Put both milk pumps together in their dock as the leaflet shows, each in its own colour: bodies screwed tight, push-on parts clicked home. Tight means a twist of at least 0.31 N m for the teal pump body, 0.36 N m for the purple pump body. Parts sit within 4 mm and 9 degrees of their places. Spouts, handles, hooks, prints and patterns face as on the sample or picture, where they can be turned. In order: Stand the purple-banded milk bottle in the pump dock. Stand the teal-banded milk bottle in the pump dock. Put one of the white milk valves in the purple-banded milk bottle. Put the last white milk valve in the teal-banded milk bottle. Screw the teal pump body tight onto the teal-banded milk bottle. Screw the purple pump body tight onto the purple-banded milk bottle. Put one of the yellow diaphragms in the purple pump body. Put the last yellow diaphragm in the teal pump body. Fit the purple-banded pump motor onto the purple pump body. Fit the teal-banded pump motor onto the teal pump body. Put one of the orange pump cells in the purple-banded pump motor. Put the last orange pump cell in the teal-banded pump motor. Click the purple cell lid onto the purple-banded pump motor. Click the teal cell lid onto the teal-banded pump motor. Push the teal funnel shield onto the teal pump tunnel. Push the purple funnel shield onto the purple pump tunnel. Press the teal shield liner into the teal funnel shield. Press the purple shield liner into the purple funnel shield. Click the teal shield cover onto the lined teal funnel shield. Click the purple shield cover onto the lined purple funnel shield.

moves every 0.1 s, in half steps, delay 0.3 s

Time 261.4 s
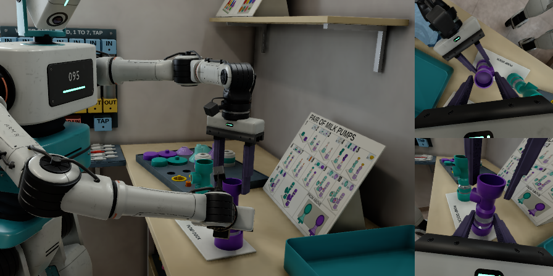C514 R517617501515550585598500483053e439564419 L517594500500600500412500548063e486531568

L500500500500400500500e500494500
L500500500500400500500
L500500500500400500500
L500500500500400500500
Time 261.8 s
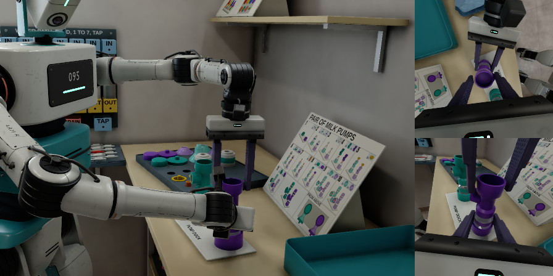C514 R517617501515550585598500483053e439564419 L517594500500600500404500474063e486530568

L500500500500406500500e500496497
L498500501500442500500
L500500500500480500500
hold
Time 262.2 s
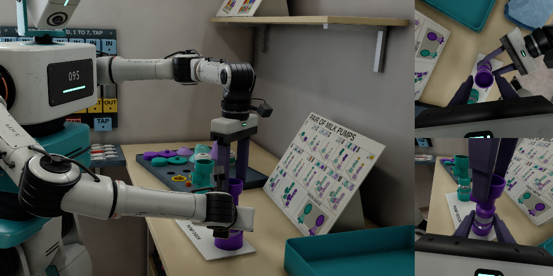C514 R517617501515550585598500483053e439564419 L517594500500600500448500414063e486530568

L500500500500500500477
hold
hold
hold
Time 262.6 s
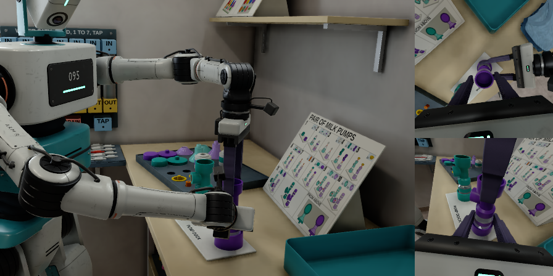C514 R517617501515550585598500483053e439564419 L517594500500600500473500404063e486529568

hold
hold
hold
hold
hold
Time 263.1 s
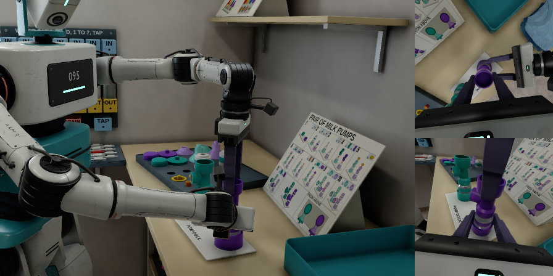C514 R517617501515550585598500483053e439564419 L517594500500600500473500404051e486529568

hold
L500500500500544500500
L500500500500588500500
L500500500500602500500e500496497
L500502500501602502500
L500502500501602502500
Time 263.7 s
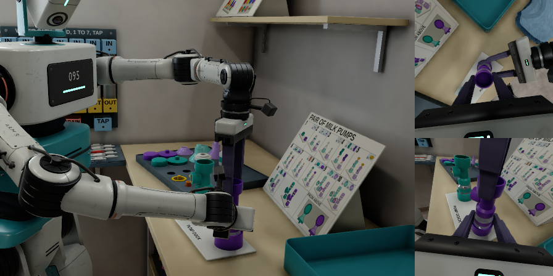C514 R517617501515550585598500483053e439564419 L517594500500600500451500413050e486529568

L500500500500602500500
L498502501500602500500e502502499
L498502501501604502500
L498502501501604502500
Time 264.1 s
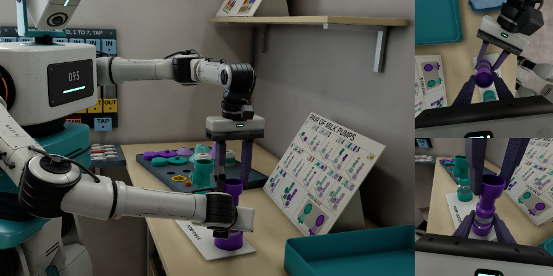C514 R517617501515550585598501482053e439564419 L517594500500600500404500472050e486530568

L498502501501602502500e499500498
L498502501501602502500
L498502501501596502500
L500502503503560500500
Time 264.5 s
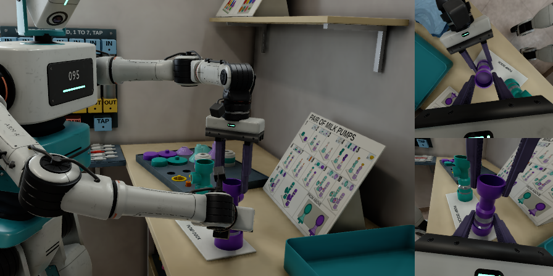C514 R517617501515550585598500483053e439564419 L517594500500600500412500548050e487531568

hold
hold
L500502503503500500500
L500502503503502500500
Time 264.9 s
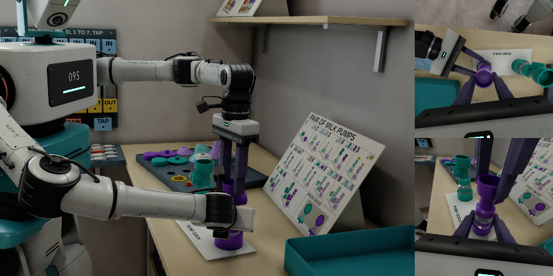C514 R517617501515550585598500483053e439564419 L517594500500600499450501587050e487531569

L500502503503514500500
L500502503503524500500
L500502503503528500500
L500502503503530500500e499496496
L500500503503530500500
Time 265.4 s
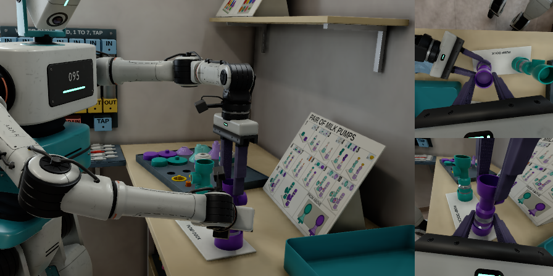C514 R517617501515550585598500483053e439564419 L517594500500600499457501590050e487531569

L500500503503530500500
L500502503503522500500
L500502503503514500500
L500502503503510500500
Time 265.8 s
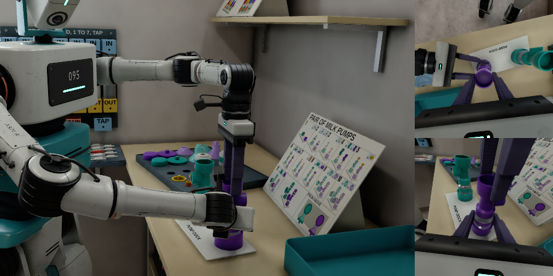C514 R517617501515550585598500483053e439564419 L517594500500600499478501598050e487531569

L500500503503510500500
L500500503503510500500
L500500503503512500500
L500500503503518500500
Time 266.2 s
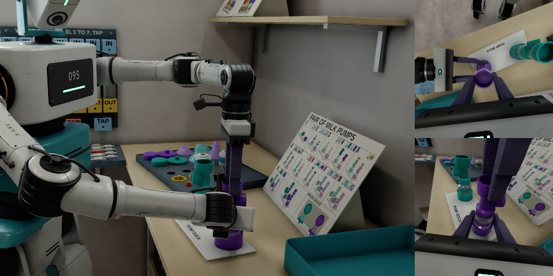C514 R517617501515550585598500483053e439564419 L517595500500600499489501599050e487531569

L500500503503526500500
L500500503503530500500
L500500503503530500500
L500500503504530499500e498492494
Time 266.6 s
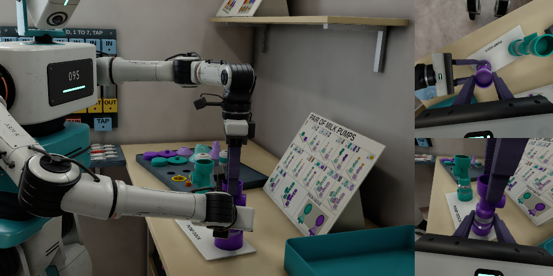C514 R517617501515550585598500483053e439564419 L517595500499600499501501600050e487532569

L500500503504528499500
R500500500500500500500 L500500500500496500500
hold
hold
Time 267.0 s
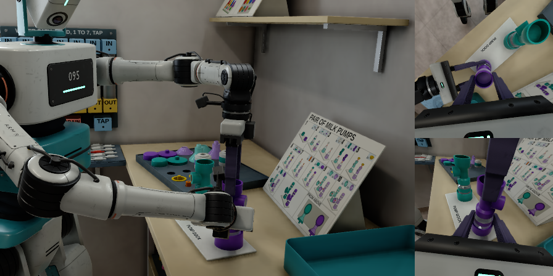C514 R517617501516550585598500482053e439564419 L517595500500600499523501597050e487531569

hold
hold
L500500500500508500500
L500500500500516500500
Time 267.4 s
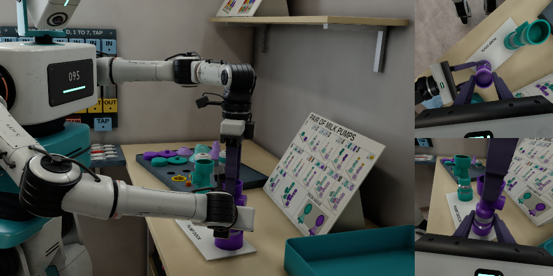C514 R517617501514550585599500483053e439564419 L517595500499600499520501598050e487531569

L499500498500514500500
hold
hold
L498500501
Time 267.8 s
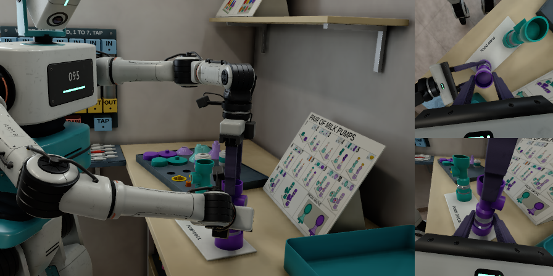C514 R518617501517550585598500481052e438564418 L517595500499600499525501597050e487531569

hold
R498500501500496500521
hold
hold
hold
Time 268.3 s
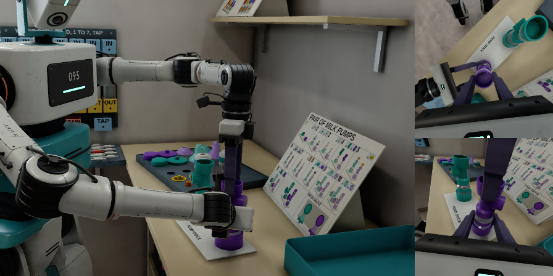C514 R517617501517550585598500480053e438564418 L517595500500600499526501597050e487531569

hold
hold
L500500500500492500500
L500500500500456500500
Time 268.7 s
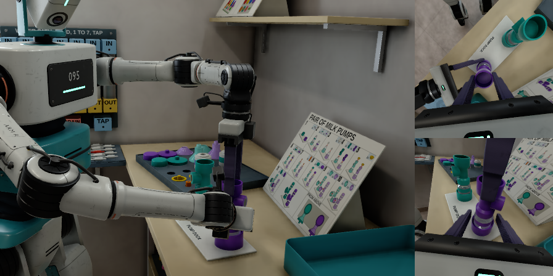C514 R517617501516550585598500482073e438564418 L517595500499600499528501596050e487532569

L500500500501418502500
L500500500501400502500
L500500500501396502500e500496497
L500500500501396502500
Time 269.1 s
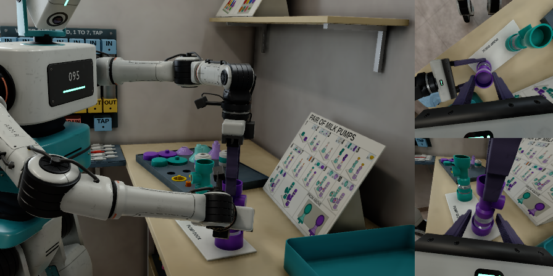C514 R517617501516550585598500482073e439564419 L517595500499600499505501600050e487532569

L500500500501396502500
L500500500501396502500
L500500500501396502500e498494501
L500500500501396502500
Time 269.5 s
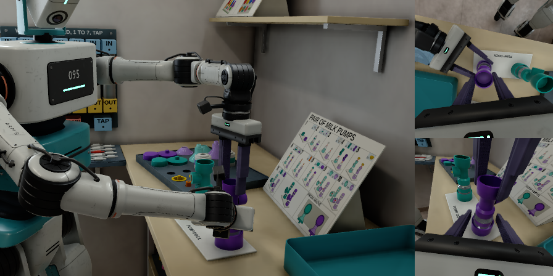C514 R517617501516550585598500482073e439564419 L517595500499600499433500574050e487532569

L498500501501396502500
L497500500500396503500
L499500498498396501500e501498502
L499500498500396503500
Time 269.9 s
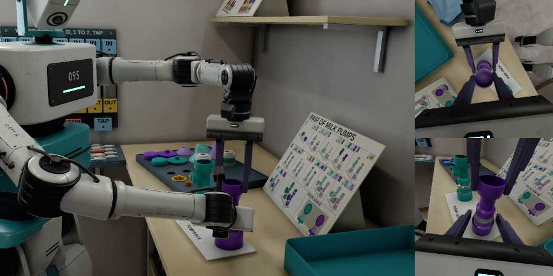C514 R517617501516550585598500482073e439564419 L517595500499600499400499504050e487531569

L499500498500396503500
L499500498500396503500e498494504
L499500498498396501500
L499500498498396501500
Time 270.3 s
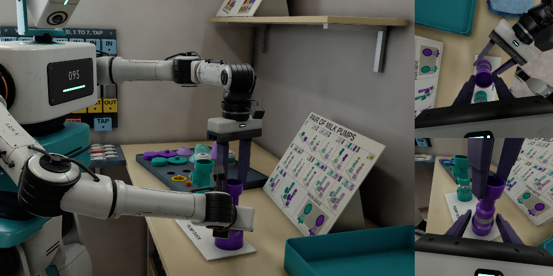C514 R517617501516550585598500482073e439564419 L517595500500600499427499431050e487531569

L502500499498396501500
L502500499498396501500
L502500499498396501500e501498502
L499500498498396501500
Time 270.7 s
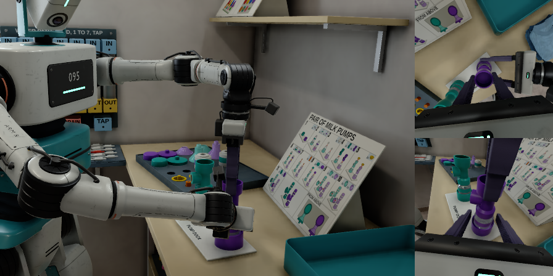C514 R517617501516550585598500482073e439564419 L517595500500600500498500400050e486531569

L500500500498402501500
L502500499500440500500e498494504
L502500499500480500500
hold
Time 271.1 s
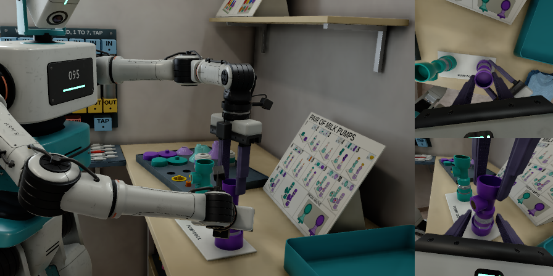C514 R517617501516550585598500482073e439564419 L517595500499600499569500428050e487531568

hold
L500500500499500498516
hold
hold
hold
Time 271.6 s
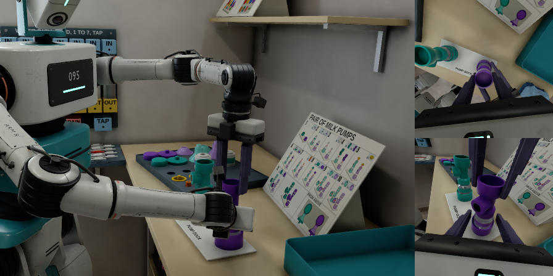C514 R517617501516550585598500482073e439564419 L517595500499600500581501441050e486530568

hold
hold
R499498498 L500496500
R496490482 L500480500
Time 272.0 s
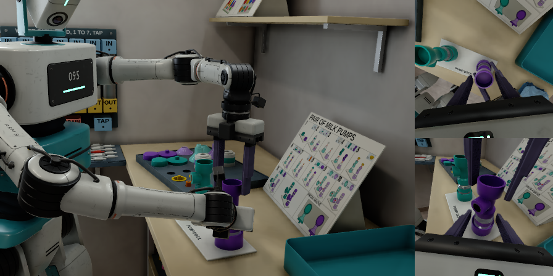C514 R517617501516550585598500482073e439564419 L517595500500600499581500441066e486530569

R494480464 L498458504500502500462
R487466441500502500500 L492438522500508500500
R480456426502504499500 L483432544500514500500
R468452421504510499500 L471458571500524500500
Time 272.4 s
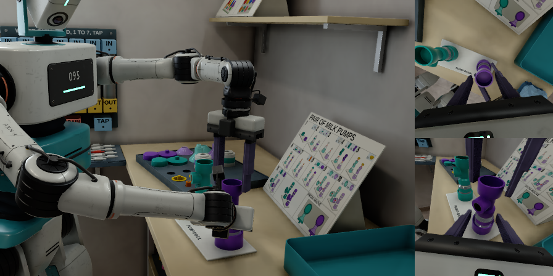C514 R517616499515550585598500482073e438564418 L517591500500600499581500441066e486529569

R455456423504518499500 L465490591500532500500
R445460426506526498500 L463508602501536502500e492506610
R437462430510532497500 L461514602501536502500e484506606
R437466435510532497500 L461514602501536502500
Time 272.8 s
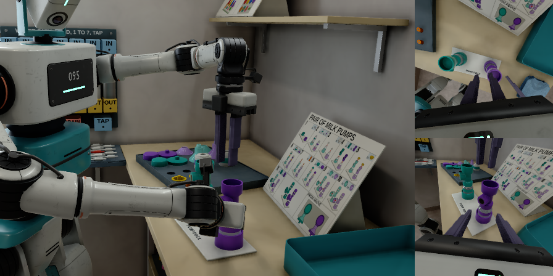C514 R511606483521549585597500476073e429559406 L513581512500600499572499430028e487524579

R442468442509528498500 L461514602501536502500
R457476455506522498500 L461514602501536502500
R471484469504514499500 L461516602501536502500
R486494485503506500500 L462516604501536502500
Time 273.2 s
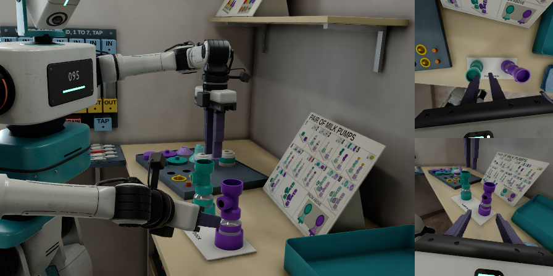C514 R498598468542543580588499453073e403554391 L505583534500600498550498414028e484526604

L462514604503536500500
L461514602503536500500
R500500500 L459514600502536503500
L462514601501536502500
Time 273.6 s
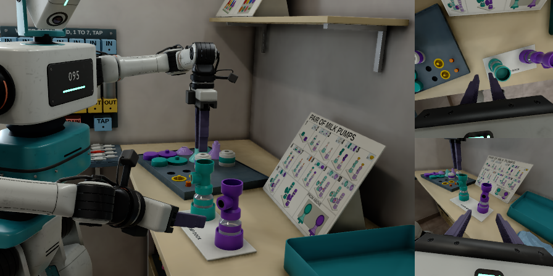C514 R492595462550541576583500445073e389550388 L496586557501600498525498403028e473530625

L462514601501536502500
L462522598503534500500
L464534594503534500500
L470556582501530502500
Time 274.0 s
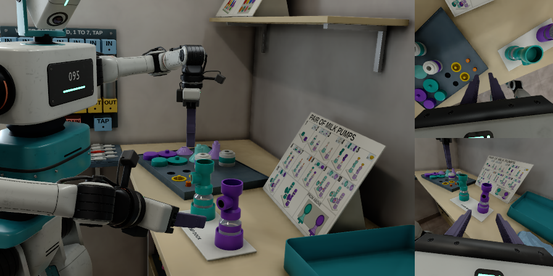C514 R492595462550541576584500445073e389550388 L488589579500600499497499400028e456533644

L477576564501522502500
L485590540502514499500
L492590519502508499500
L498572507
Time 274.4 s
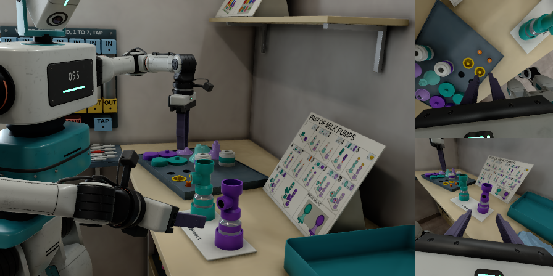C514 R492595462550541576584500445073e389550388 L481599598500600499474499403028e434535655

L501548502
L500522500
hold
L500500500
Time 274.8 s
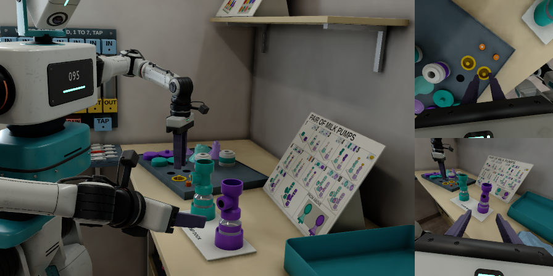C514 R492595462550541576584500445073e389550388 L479616602500600500469500405028e428535656

hold
L500502500
L500514500
L500526500
L500530500
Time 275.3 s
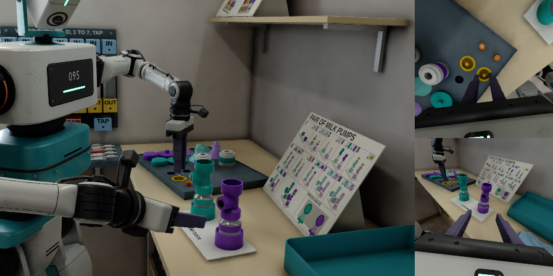C514 R492595462550541576584500445073e389550388 L479618602500600500469500405028e429536656

L500528500
L500516500
hold
hold
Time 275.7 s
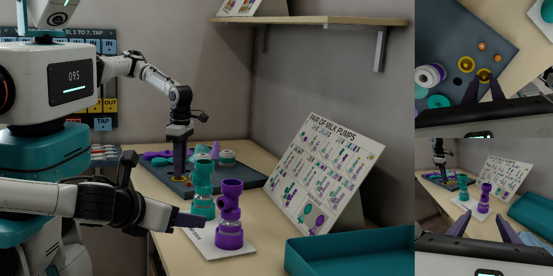C514 R492595462550541576584500445073e389550388 L479623602500600500469500405028e430536656

L499500498500500500480
hold
L500500500
hold
hold
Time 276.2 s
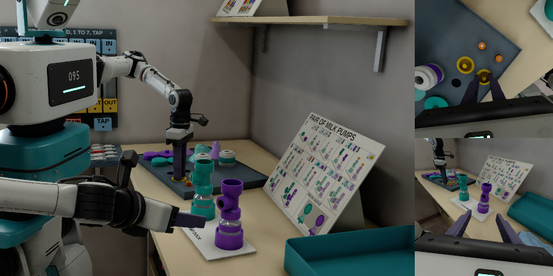C514 R492595462550541576584500445073e389550388 L479625602500600500469500405028e430536656

hold
L500478500
L500454500
L500428500
L502410499
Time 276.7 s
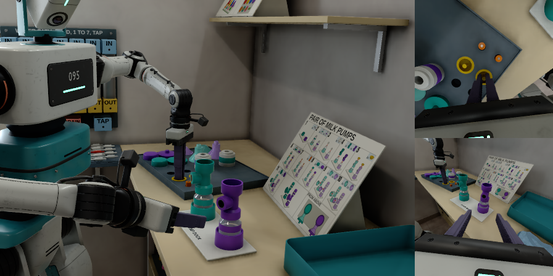C514 R492595462550541576584500445073e389550388 L479625602500600500469500405011e430536656

L504400492500504500500
L506398482500508500500
L515406460501518502500
L523420439500526503500e581494474
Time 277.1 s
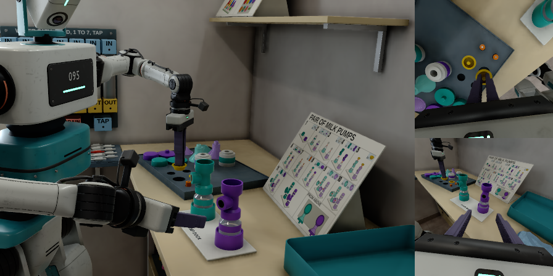C514 R492595462550541576584500445073e389550388 L479610602501600500469500405011e427535657

Re503494500 L529444424500532503500e594486464
R500500500 L531464417500536500500e595484453
L533478416500538500500
L532484414500538500500
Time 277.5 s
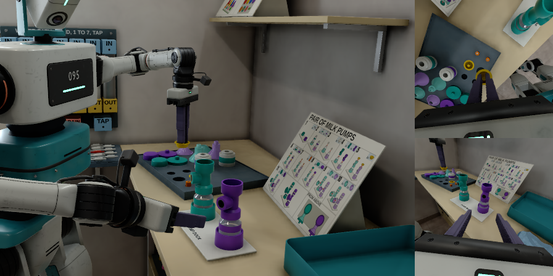C514 R492595462550541576584500445073e389549388 L482589594500600500458500409011e437534654

L532488414500538500500
L533488416499538498500
L533488416499536498500
L530486415499536498500e559484426
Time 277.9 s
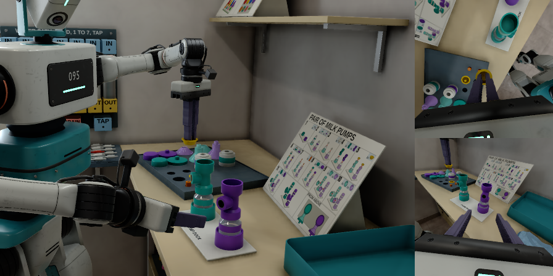C514 R492595462550541576584500445073e389549388 L489583576500600500434500425011e458531642

L530486415499538498500e552484426
L533486416499538498500e546486423
L533488416498536501500
L533488416500536500500
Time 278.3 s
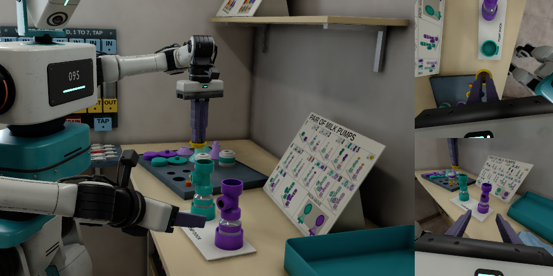C514 R492595462550541576584500445073e389549388 L496581557500600500416500447011e473529626

L533486416499538498500
L530486415499538498500
L533486416499536498500
L533488416499536498500
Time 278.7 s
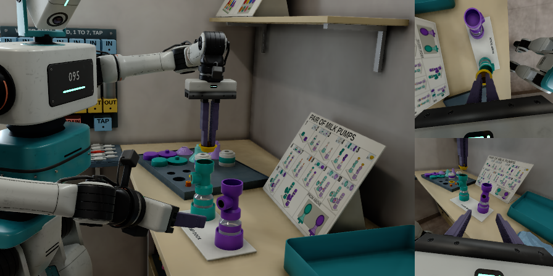C514 R492595462550541576584500445073e389549388 L503578538499600501404499473011e482526608

L533488416499536498500
L533490416498536497500e499482414
L531506423498534497500
L528526432499530498500
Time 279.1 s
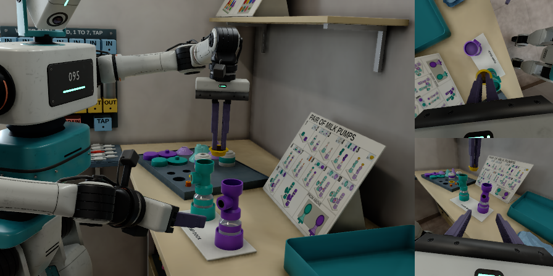C514 R492595462550541576584500445073e389549388 L510575519499600501400499501011e487524588

L518538458499520498500
L509538483
L505524496
hold
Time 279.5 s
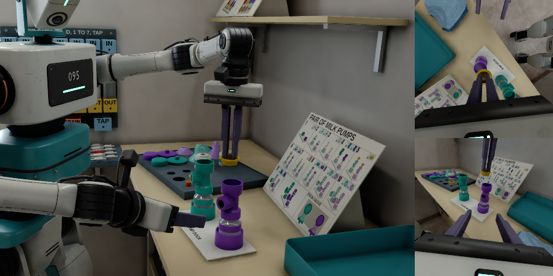C514 R492595462550541576584500445073e389549388 L516576502499600501404499527011e486523568

hold
hold
L501510502
L500520500
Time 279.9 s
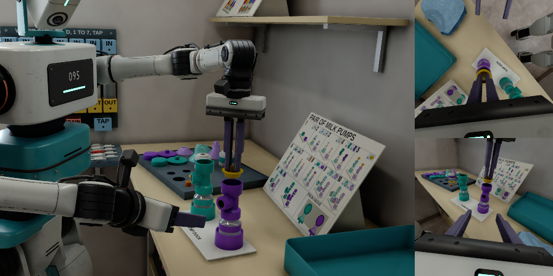C514 R492595462550541576584500445073e389549388 L517582499500600500405500530011e486526567

L500526500
L500526500
L500526500
L500522500
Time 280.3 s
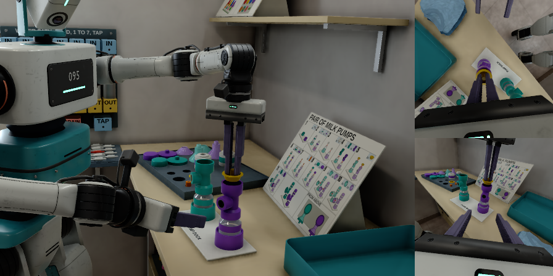C514 R492595462550541576584500445073e389549388 L517584499500600500405500530011e486527567

L500510500
L500502500
hold
hold
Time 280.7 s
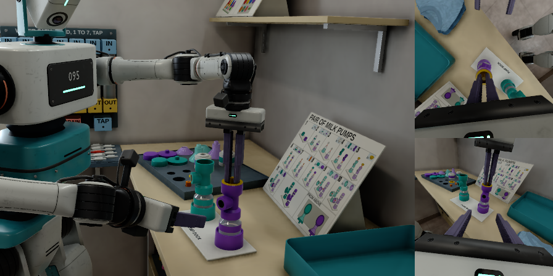C514 R492595462550541576584500445073e389549388 L517589499500600500405500530011e486530568

L500500500500502500514
hold
hold
hold
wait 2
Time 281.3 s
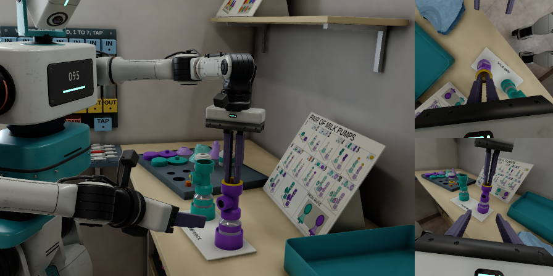C514 R492595462550541576584500445073e389549388 L517589499500600500405500531011e486530568

L500496500
L500480503
L499462508500500500504
L493454533500502500500
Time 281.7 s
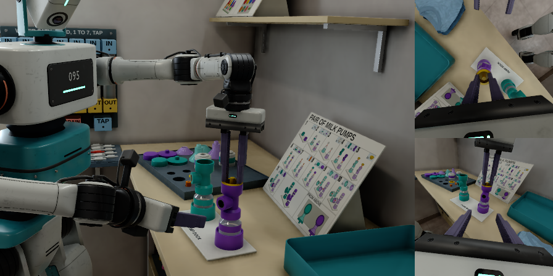C514 R492595462550541576584500445073e389549388 L517589499500600500405500531025e486530567

L487456561500506500500e505476562
L483480585500510500500e505492588
L480508597501512502500e499506602
L478522601501510502500
